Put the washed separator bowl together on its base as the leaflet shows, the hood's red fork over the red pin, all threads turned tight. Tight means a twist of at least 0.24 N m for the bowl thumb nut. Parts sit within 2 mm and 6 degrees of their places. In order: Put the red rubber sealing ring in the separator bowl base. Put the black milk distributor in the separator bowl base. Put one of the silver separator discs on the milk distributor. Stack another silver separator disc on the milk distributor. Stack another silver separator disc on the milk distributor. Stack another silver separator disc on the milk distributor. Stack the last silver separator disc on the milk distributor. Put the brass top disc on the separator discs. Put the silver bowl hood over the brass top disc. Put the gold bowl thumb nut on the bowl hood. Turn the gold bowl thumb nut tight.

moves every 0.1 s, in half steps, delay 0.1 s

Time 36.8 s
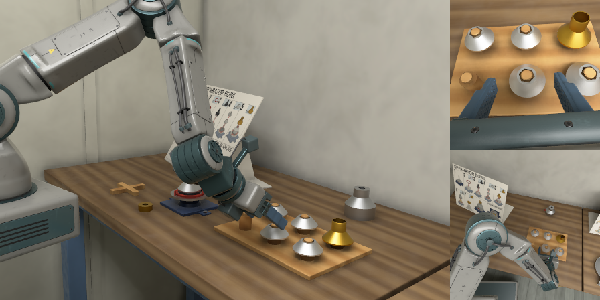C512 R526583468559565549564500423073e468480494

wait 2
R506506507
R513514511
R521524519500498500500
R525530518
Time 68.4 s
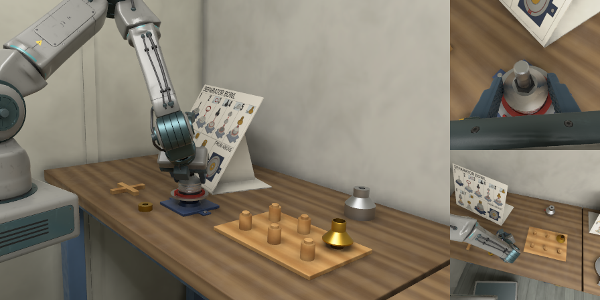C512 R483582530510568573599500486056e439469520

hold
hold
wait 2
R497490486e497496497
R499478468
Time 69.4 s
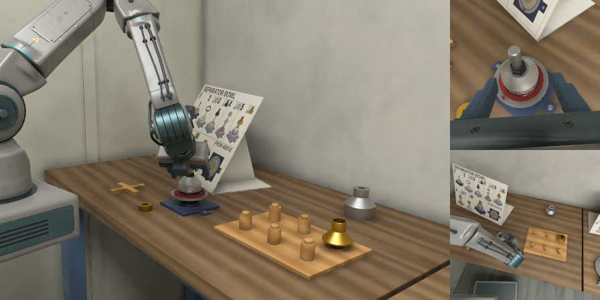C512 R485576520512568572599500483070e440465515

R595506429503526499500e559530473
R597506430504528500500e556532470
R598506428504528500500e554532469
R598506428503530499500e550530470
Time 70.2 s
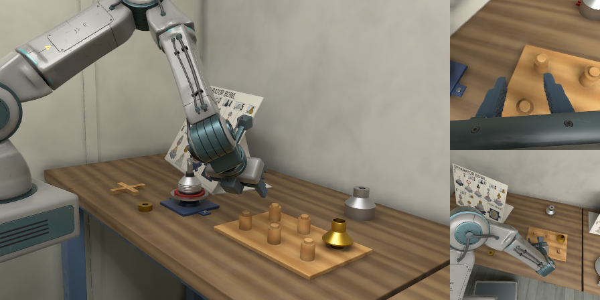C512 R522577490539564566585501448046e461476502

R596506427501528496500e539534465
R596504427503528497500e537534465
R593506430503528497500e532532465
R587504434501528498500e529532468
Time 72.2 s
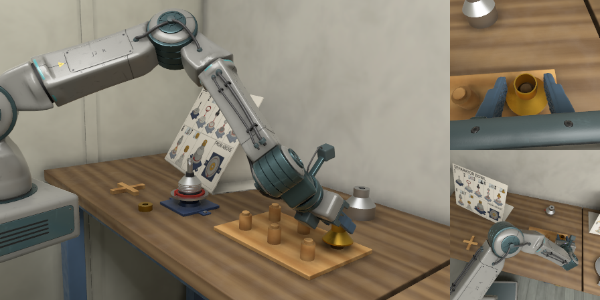C512 R563586468562561549562500421046e477495489

hold
R500500500500500500475
R500500500
hold
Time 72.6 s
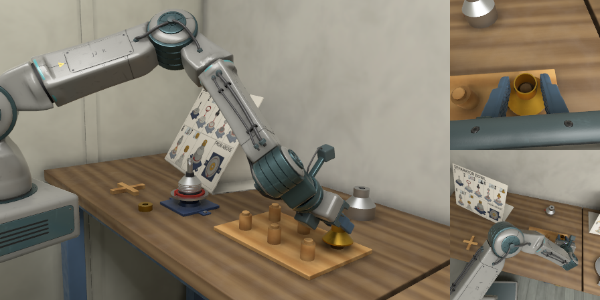C512 R563586468562561549561500421028e477495489

hold
hold
R500500500500500500492
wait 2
R500482500e495492507
R497464503e488478510
R479446516e475458521
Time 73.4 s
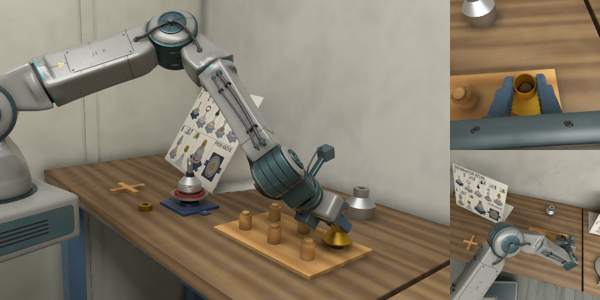C512 R563584468562561549561500421028e476493490

R459440529500498500500
R439438548
R427442558500496500500
R418446563e431426542
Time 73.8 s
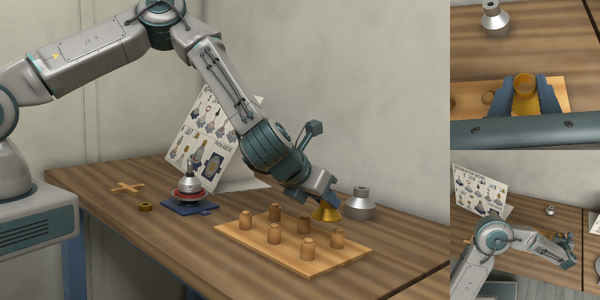C512 R556574473562561549562500421028e470483494

R416446564500494500500e425430540
R415450566500492500500e422432532
R414456568502490501500e421434523
R412462569502488501500e422440515
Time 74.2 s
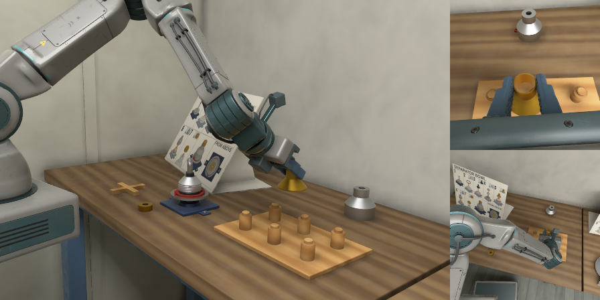C512 R537562488560561551565499424028e451465503

R409468572500484500500e423444512
R409476572500482500500e425450506
R406482574499480502500e431456502
R406490574499476502500e436462499
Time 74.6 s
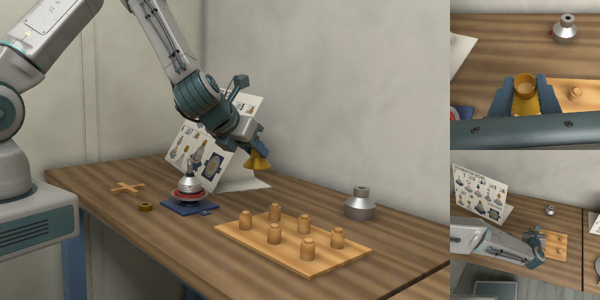C512 R518556502555561558573500431028e435455505

R403494575500474500500e441466497
R403500575500472500500e446474495
R403500577502472501500e450476496
R405504575502472501500e454482498
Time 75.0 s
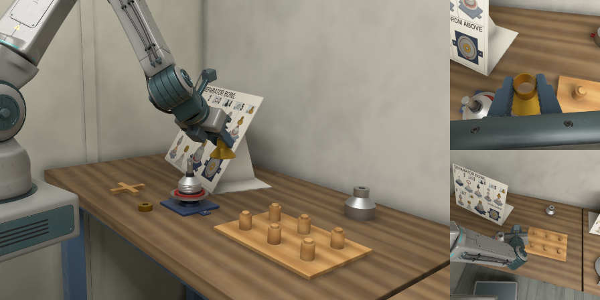C512 R499554517543561566584500446028e424449504

R412510569500474500500e463488503
R437530547500480500500
R467548526
R490556509500496500500
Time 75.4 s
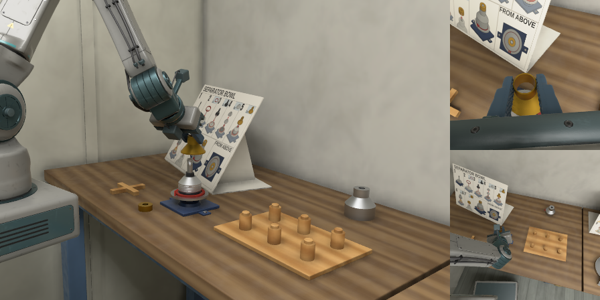C512 R484557529533561572591500459028e419448505

R497548503
R499528497
hold
hold
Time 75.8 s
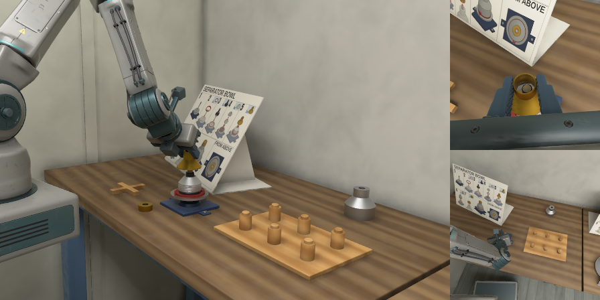C512 R483566530531561573592500461028e426455513

hold
R501514503
R501528503
R502536501
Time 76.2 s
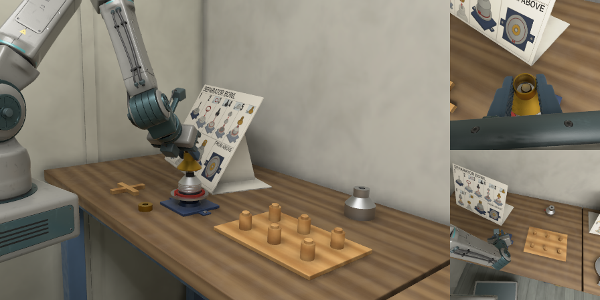C512 R483568530531561573592500461028e428457515

R502532501
R500528500
R500522500
R500514500e508518514
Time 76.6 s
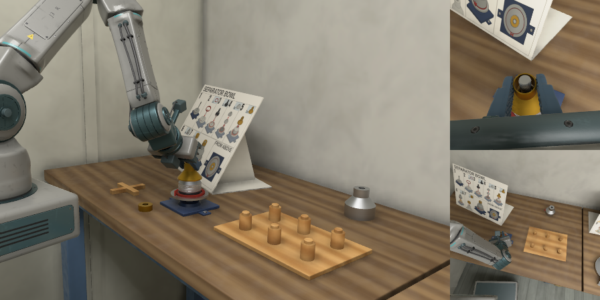C512 R483574530531561573592500461028e432463519

hold
hold
hold
hold
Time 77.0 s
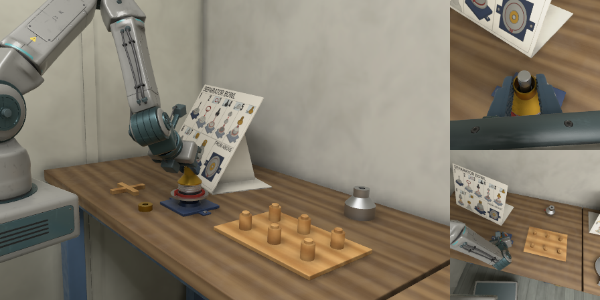C512 R483576530531561573592500461028e433464520

R500500500500500500516
hold
hold
hold
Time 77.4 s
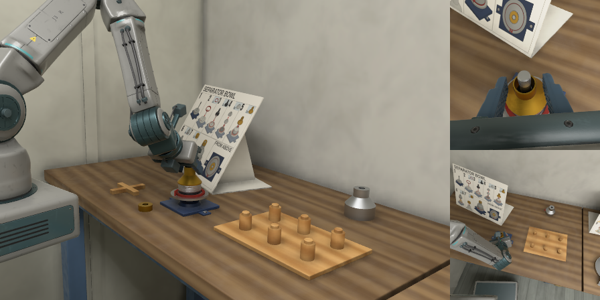C512 R483576530531561573592500461044e433464520

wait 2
R495486490
R493468478
R498444461500504500500
R513434454502510501500
R552448460504520500500
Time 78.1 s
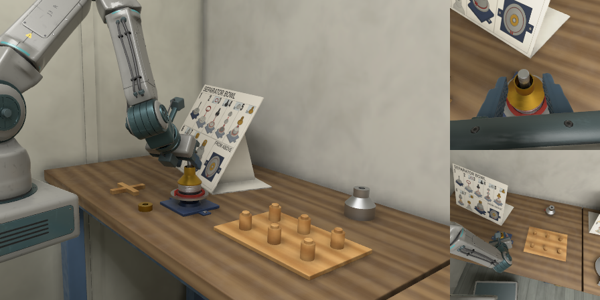C512 R482570526532561572592500460044e430458515

R588474471505530498512e509500493
R613496485503536497500e525524520
R619504489503538497500e531534527
R621506490506538496500e532538527
